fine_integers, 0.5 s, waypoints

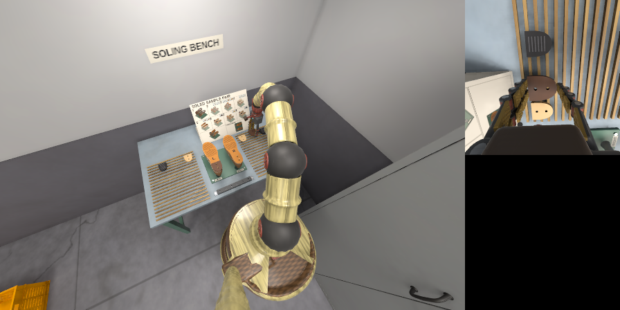R 677 -306 53, 0 0 -100, -100 1 0, 62. Base. Camera 45 157 957, 48 -22 -85, -41 -91 0
67713,-30598,5280,22106,-22298,-16,6247,0,0,0

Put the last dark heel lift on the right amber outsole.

57404,-19345,15440,22093,-22279,-69,5682,19,-9,-4
